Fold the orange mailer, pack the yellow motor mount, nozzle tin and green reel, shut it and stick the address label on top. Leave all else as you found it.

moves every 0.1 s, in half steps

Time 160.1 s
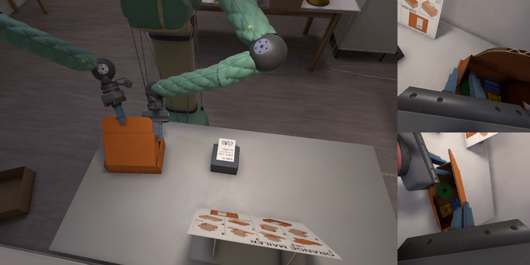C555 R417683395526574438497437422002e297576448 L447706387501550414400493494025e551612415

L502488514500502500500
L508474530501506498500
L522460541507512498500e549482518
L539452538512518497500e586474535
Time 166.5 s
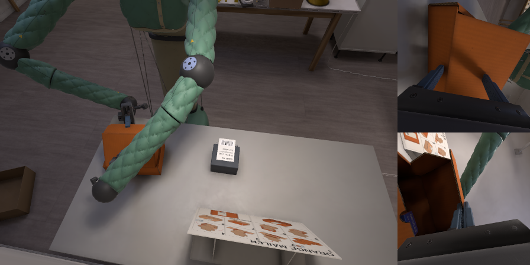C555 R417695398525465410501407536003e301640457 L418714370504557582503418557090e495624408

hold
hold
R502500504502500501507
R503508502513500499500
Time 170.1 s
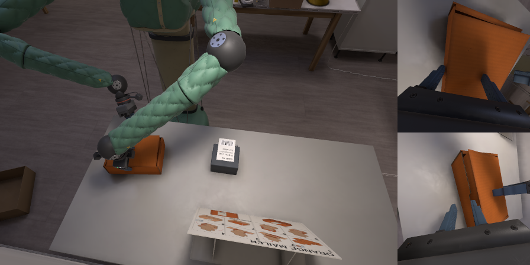C555 R418716413527579445496444417033e295611452 L418720374501596528504472596085e517602405

R505476558e491498506 L503506502476500502500
R505478554e495498504 L503508502477500501500
R504484538 L503506502480500500497
R503490522 L502504501487500501500
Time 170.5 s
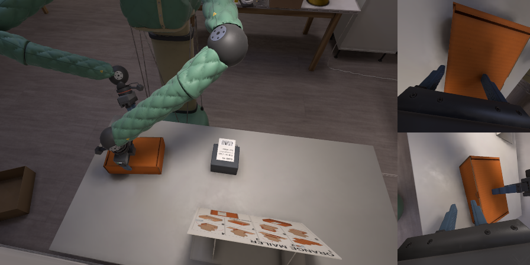C555 R418712422527579445496444417033e293611453 L418722374501599513504486599085e518597404

L503502502493500500500
hold
hold
hold
L503500502499500502500
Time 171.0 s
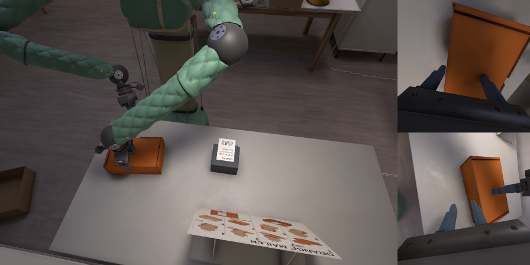C555 R418712423527579445496444417033e293611453 L418722374501599512504488599082e518596404

hold
hold
hold
R495496496503508500503 L504476501
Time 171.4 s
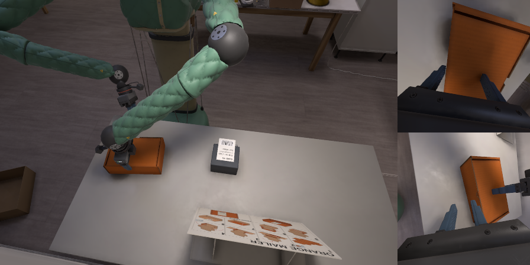C555 R418712423527579445496444417033e293611453 L418722374500599512504488599082e518597404

R490492490505514496500 L508450503498502499493
R483488485509522494500 L519434504493504502500e522466501
R480486480510526493500 L535434510488504506500e544456505
R479486477510530493500 L563450516483508510493e572460513
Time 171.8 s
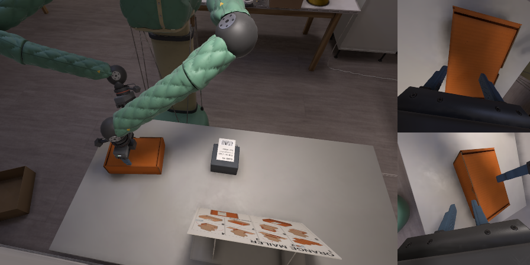C555 R415711419522582446482449416036e291610455 L422711375499600507507493600075e525588405

R476486475510532493500 L585468520476512512500e593468521
R473486476512534494500 L600484523469514515493e608478529
R475486477512532494500 L603492526468514516500e610486536
R476484475512532494500 L604492524468514516493
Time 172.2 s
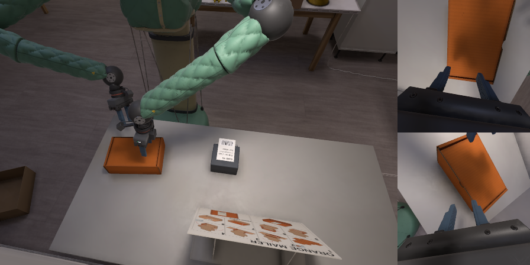C555 R409708414514585449460458419036e288609457 L441706379488598487516515598061e549579412

R475488477512532494500 L603492526468514516500
R473486476511534491500e496492502 L603492528467514515493
R472486477511532491500 L600490529467516515500
R472484477513532492500 L603490528465516517493
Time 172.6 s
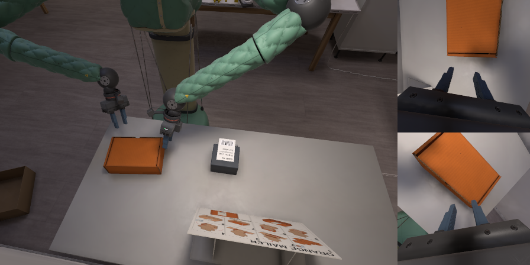C555 R404706408508589454439468427036e286608459 L462705384475591467523539589047e578583427

R474486478512532494500 L603488528465516517500
R475484477510532493500 L603490528467514515493
R472486477511534491500 L602490527465514517500e614548625
R470486476513534492500 L599488528467516518497
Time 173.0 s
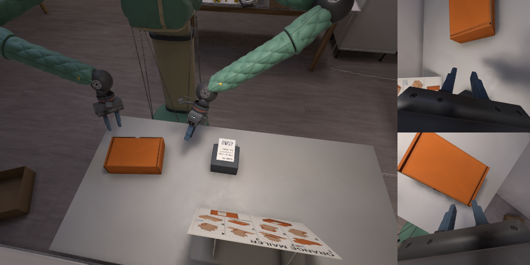C555 R398703403502592461422478442036e284607461 L484703390460576449525562574033e607593454

R471488479512532494500 L596488528468516516500
R475488480510528493500 L590488526469512515500
R479488485509524494500 L578488522473510513500e556530610
R479490485508522496500e505496494 L567488520476510512500e539514586
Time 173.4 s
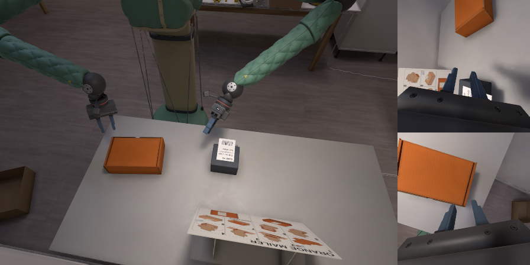C555 R393701399500595469410486458036e283607462 L503701396448559439524579556030e624600483

R484492488505518496500 L551492515481508509500
R487492491505514496500 L538492513485506507500
R490494493505510496500 L533492512488506506500e512512538
R490494493504510498500 L535492513488506506500e511506535
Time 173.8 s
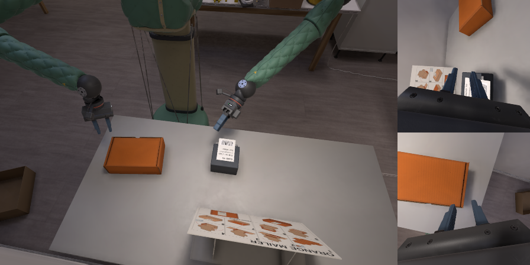C555 R391700396499596473406490468036e283606462 L513700398441549436522586546030e630602496

R491494496504512498500 L533492512486506505500
R489492495502512497500 L535492513486504505500
R489492495502512497500 L533492512488504506500
R489494495504510498500 L533492512488506506500
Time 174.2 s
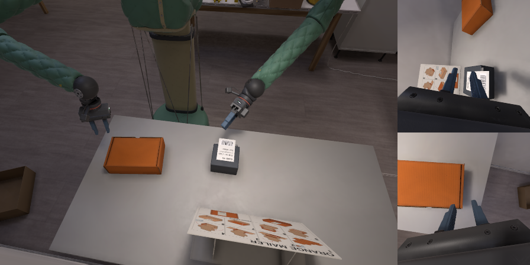C555 R389698394498597476403492476036e282606463 L521699401437541434520591538030e632602505

R489494495504510498500 L531492512488506506500
R490494493505512496500 L531492512489506505500
R490494493505512496500 L532492514488506506500
R485492489505516496500 L550490519482508507500
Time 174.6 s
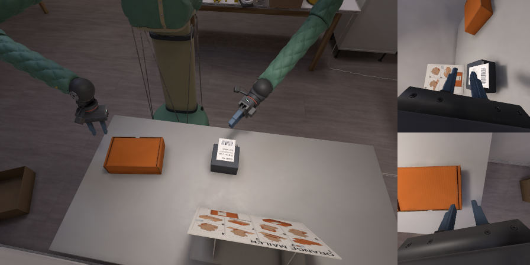C555 R387698392499598479401495484036e282606463 L529698403433533434518594529030e634599510

R481488486508522496500 L572488527475510511500
R481486486509524494500e505494494 L578486529473512513500
R484488488506520495500 L564488527479512512500
R488494493505514496500 L541490518485506507500
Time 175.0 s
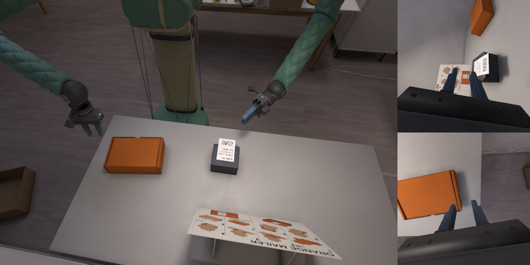C555 R384696389499599485400499499036e282605463 L543696408426517435511599512030e635596515

R492496497 L519494509493502502500
hold
hold
hold
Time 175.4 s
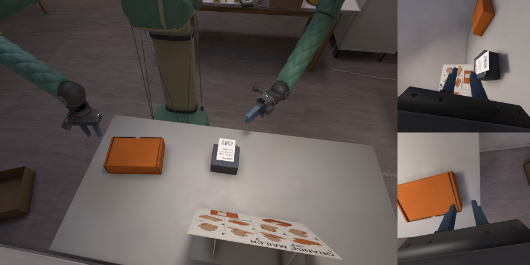C555 R383696388500599487400500502036e282605463 L546696409425514435510599509030e635595516

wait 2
R498498503 L498496503
hold
L496496502
R498498503
hold
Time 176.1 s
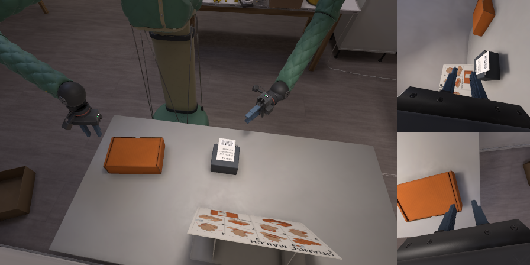C555 R383696389500599487400500502036e282605463 L546696409425514435510599509030e635595516

L498502503
L493526500
L487554498
L480576493
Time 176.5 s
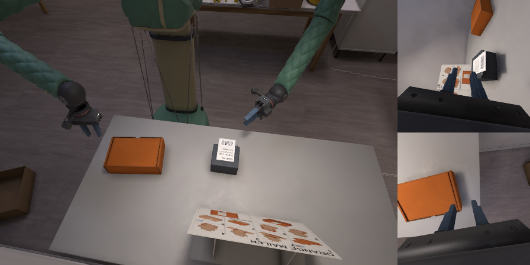C555 R383696389500599486400500502036e282605463 L544701408425514435510599509030e634599512

L475588490500498500500
L470572483
L468550479
L465530477
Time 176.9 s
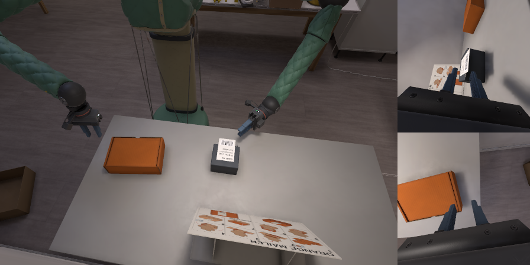C555 R383696388500599487400500502036e282605463 L539717404425513435510599509030e630610501

L468516479
L471506479
L473502480
L480500483
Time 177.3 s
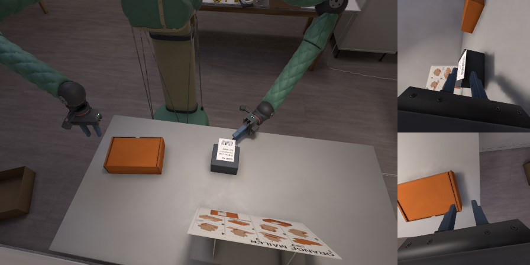C555 R383696389500599486400500502036e282605463 L533720399425513435510599509030e627615496

L484500488
hold
hold
L498496503500500500470
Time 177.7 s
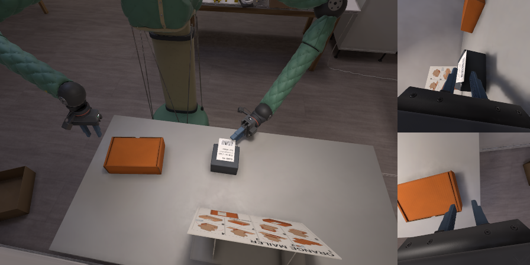C555 R383696389500599487400500502036e282605463 L531721397425514435510599509030e627616495

hold
hold
hold
hold
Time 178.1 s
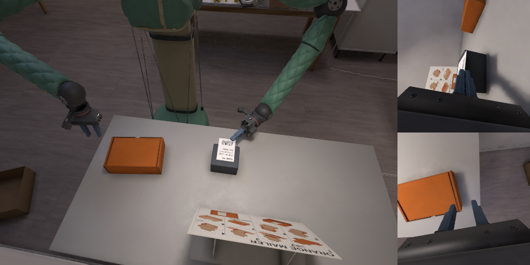C555 R383696389500599486400500502036e282605463 L531720398425513435510599509000e627616494

hold
hold
hold
L500490507
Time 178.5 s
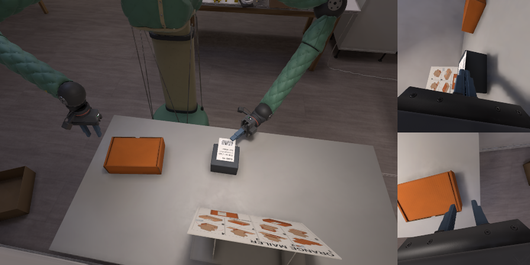C555 R383696389500599487400500502036e282605463 L531720398425512435509599508000e627616494

L502476511
L503450517
L500428517
L487416515
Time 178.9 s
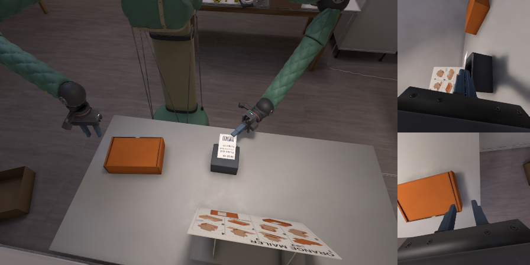C555 R383696389500599487400500502036e282605463 L532712400426513435510599509000e630610500

L471418509
L446438503498498499500
L423460501e490512473
L401482500500498500500e481532454
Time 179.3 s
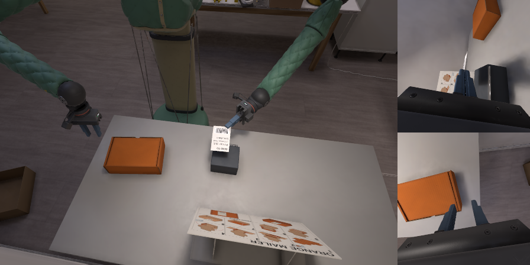C555 R383696389500599486400500502036e282605463 L521699401426514434510599509000e631607501

L391492497500496500500e474544441
L386498501499496502500
L384494499499496502500
L387496499500496500500
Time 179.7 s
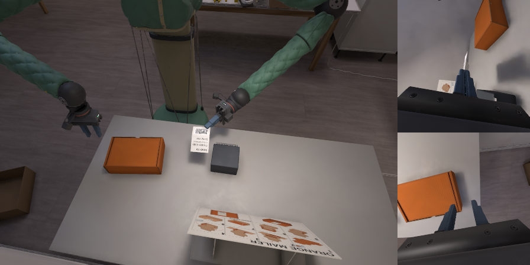C555 R383696389500599487400500502036e282605463 L498698399428513432509599509000e625617491

L386496501500496500500
L384496499500496500500e448558425
L388498497500496500500e442556423
L384496497500496500500e433558419
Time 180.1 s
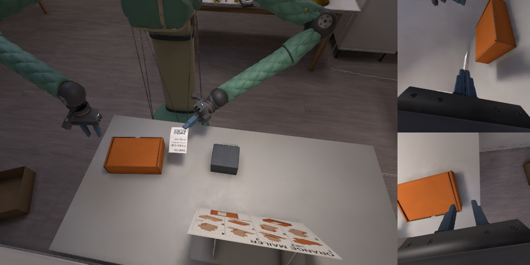C555 R383696389500599486400500502036e282605463 L475698398430513430509599509000e615628477

L385498498500496500500e429556421
L385496498498496499500e423552419
L388496497498496499500e418550423
L387498499501496498500e414550425
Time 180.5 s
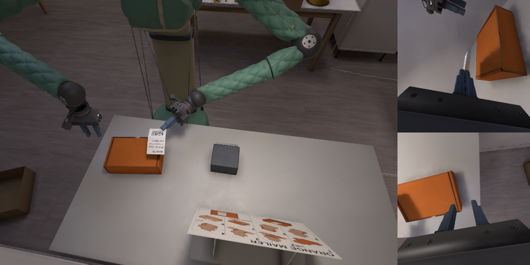C555 R383696389500599487400500502036e282605463 L451698397432513428509599509000e601639461

L386498501501496498500e407550427
L391496500500496500500e407546434
L397494499500496500500e408540440
L414496499500496500500e418534450
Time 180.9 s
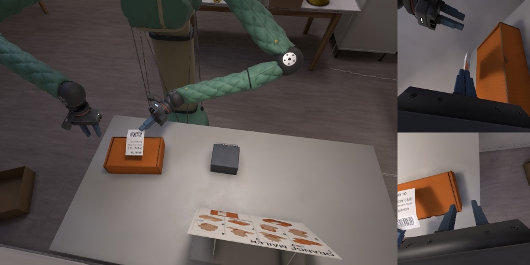C555 R383696389500599487400500502036e282605463 L428698396434513426509599510000e582649448

L434498502e436526463
L466498502e464512481
hold
hold
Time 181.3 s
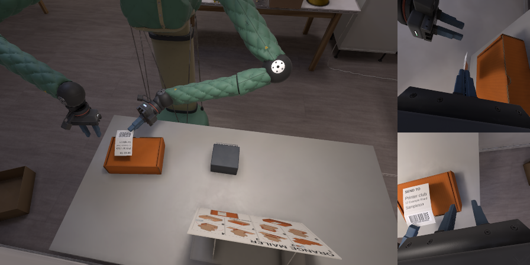C555 R383696389500599486400500502036e282605463 L419698396435514425509599510000e574652444

L503498502
hold
hold
L502498501
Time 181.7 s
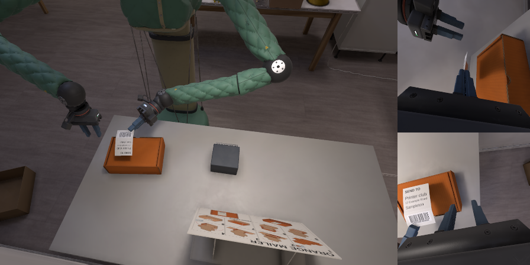C555 R383696389500599486400500502036e282605463 L419698396435514425509599510000e574652444

L503498500
hold
hold
hold
R520504493502500501500 L502510501
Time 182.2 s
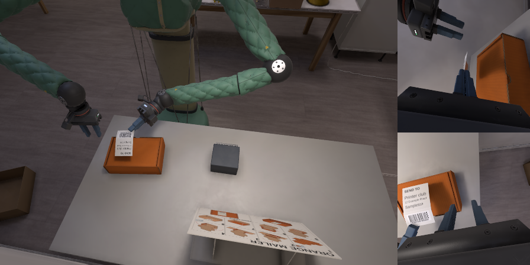C555 R383696389500599486400500502036e282605463 L419698396435514425509599510000e574652444

R541510481504500501500 L500526500
R563516472507500500500 L500540497
R575520465508500499500 L501546496e482522501
R583522461508500499500e582524431 L500548497e482522501
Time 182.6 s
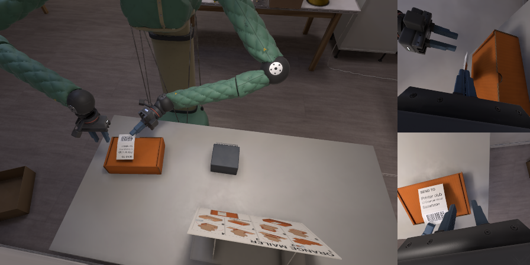C555 R394699383500600491400500502036e292609453 L419706395435514425509599510000e573656445

R579520463510500500500e584522435 L498540499e483520503
R578520465510500500500e586526439 L499532502e486518502
R570524469507500500500e582530449 L500526503e489514502
R554534477506500499500e569534464 L500520503e490512500
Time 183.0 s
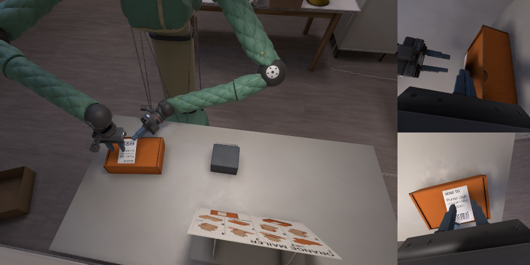C555 R410705375500600498400500502036e308613442 L419714394435513425509599510000e571660446

R535546486e551538478 L500512503
R514552495e537538487 L498506503
R501548498
R498540503
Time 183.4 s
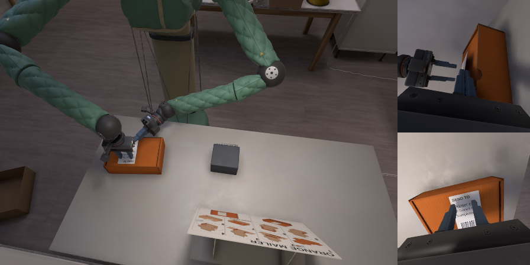C555 R415715373500600500400500502036e315619439 L419716394435513425509599510000e570661447

R498528503
R499518502
R499514502
hold
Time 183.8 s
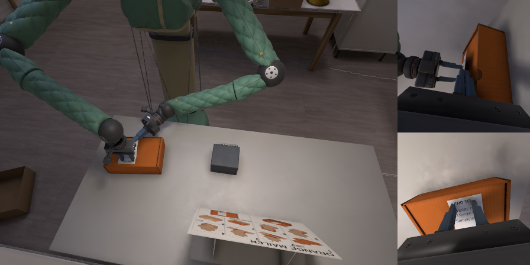C555 R415720373500600500400500502036e316622440 L419716394435514425509599510000e570661447

R498506503
hold
hold
hold
hold
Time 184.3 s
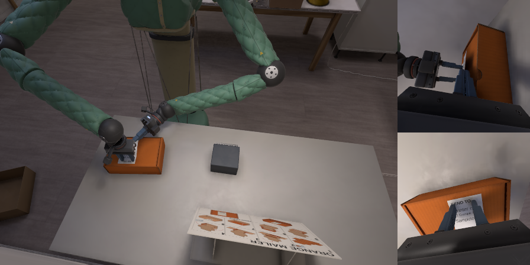C555 R415720373500600499400500502036e316622440 L419716394435514425509599510000e570661447

L498496503
hold
L496496505
hold
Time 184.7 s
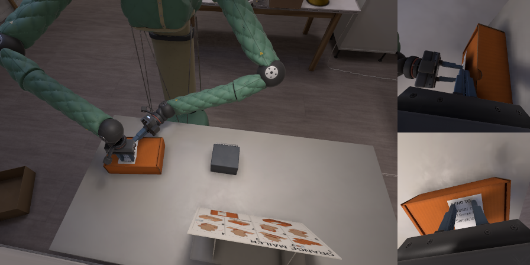C555 R415720373500600499400500501036e316622440 L419716394435514425509599510000e570661447

hold
L499496502
hold
hold
hold
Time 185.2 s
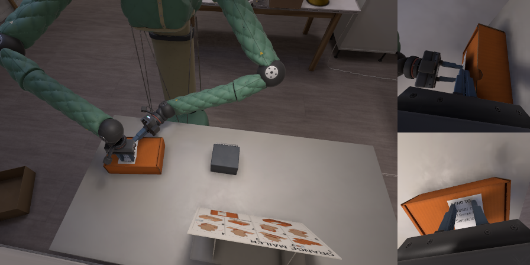C555 R415720373500600499400500502036e316622440 L419716394435514425509599510000e570661447

L498498503500500500510
hold
hold
hold
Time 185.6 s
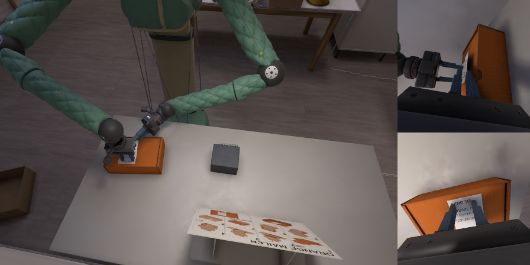C555 R415720373500600499400500502036e316622440 L419716394435514425509599510010e570661447

hold
L504496508
L511494518
L524488532
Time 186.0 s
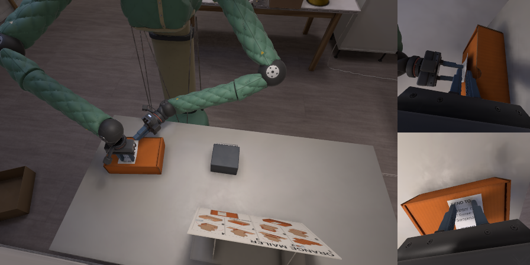C555 R415720373500600499400500502036e316622440 L420716397435514425509599510010e572661448

L531480540
R498498503 L539464548e540480517
R498488503 L544446555e547468517
R498480513 L542428551e550460517
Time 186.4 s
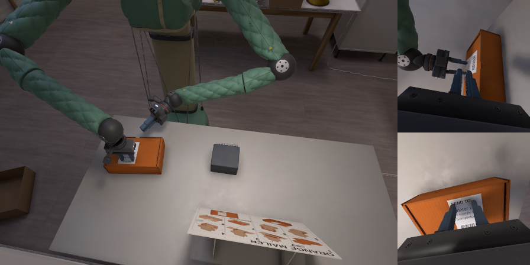C555 R415719373500600500400500502036e316621440 L429707406435514425509599511010e581656452

R498476526 L534416545e546458511
R500488534 L526416536e535460506
R500506534 L517426527e526464502
R500518524 L510450517e516476499
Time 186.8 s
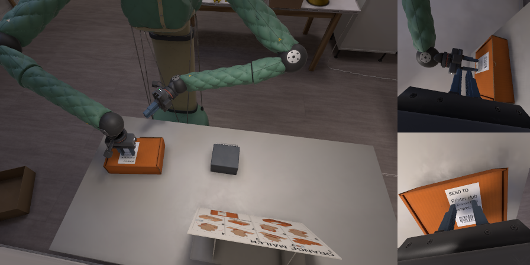C555 R415718379500600500400500502036e313620441 L435691413435514425509599510010e590648455

R497524510 L502478507e505490496
R498516503
hold
R499498502
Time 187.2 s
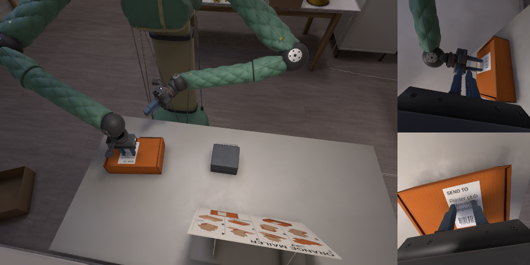C555 R415720380500600499400500502036e313622441 L435690413435514425509599510010e591647455

R498486503
R499478512
R500476524
R498490536 L499496504
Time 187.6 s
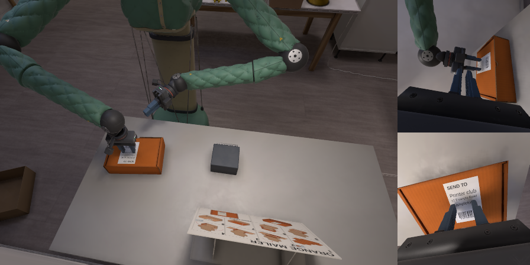C555 R415717382500600500400500502036e311621442 L435690413435514425509599510010e591647455

R498506536
R500518527
R501522513e512514497
R499516504
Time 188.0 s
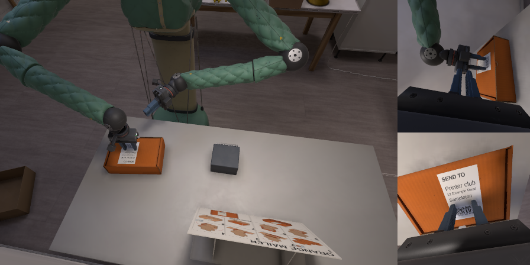C555 R415720387500600500400500502036e310622443 L435690413435514425509599510010e591647455

R499506502
R499498502
R499486502
R499476512
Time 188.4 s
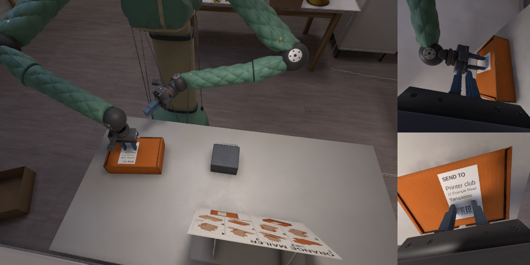C555 R415719387500600500400500502036e310622443 L435690413435514425509599510010e591647455

R500474524
R498488536
R498506536
R497520528
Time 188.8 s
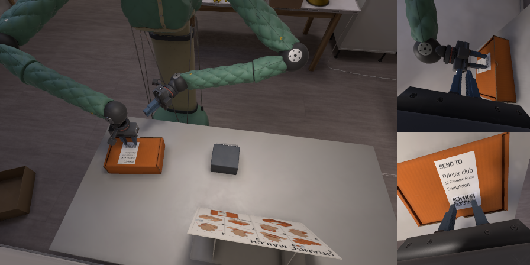C555 R415718393500600500400500502036e307622445 L435690413435514425509599510010e591647455

R499524512e512514497
R499518504
R500506500
hold
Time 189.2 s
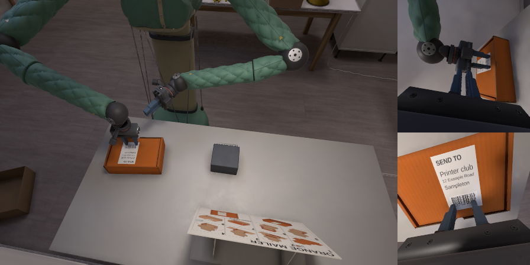C555 R415720394500600499400500502036e308622445 L435690413435514425509599510010e591647455

hold
hold
R496486502500500500524 L497482500500500500540
R493466502500500500540 L498468503500500500540
R485442504498500499540 L498460503498500499540
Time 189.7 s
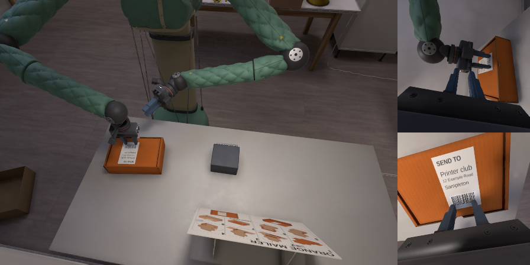C555 R415718393500600500400500502046e307621445 L435687413435514425509599510033e591646454

R471434509497500500534 L498464506498500499540
R451436513494500501500e457462521 L499474504500500500529
R434444516493500500500e442462535
R420450518491500499500e433466548
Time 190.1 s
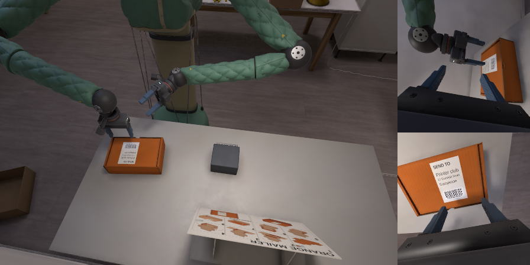C555 R406705395500600496400500502080e297613451 L435683413435514425509599511080e592644454

R413454518490500500500e434472553
R410458518490500500500e432470559
R414458519492500501500
R418458517492500501500 L499498502
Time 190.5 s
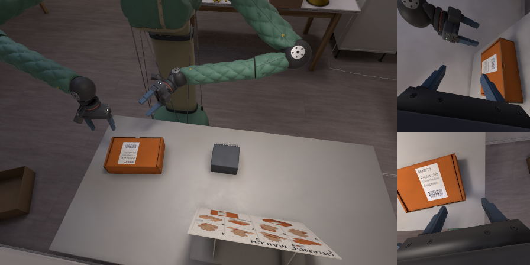C555 R388696399500599489400500501080e281606464 L435683413435514425509599511080e592644454

R423462518490500500500
R435468514493500500500
R450474511494500501500
R474484506
